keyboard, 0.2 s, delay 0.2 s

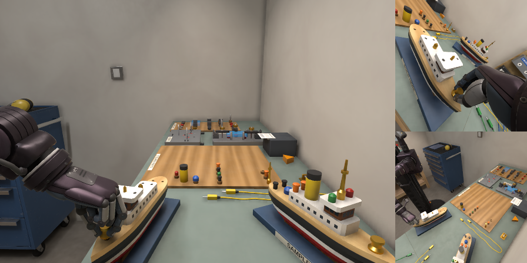R -155 248 326, 6 100 0, 97 -6 22, 6, tips 12 30 104, 20 48 106, 5 49 106, -8 36 48, -18 34 44. Base. Camera 357, 0 26 97, 100 1 0

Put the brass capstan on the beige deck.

> a1 r6 w1 x6
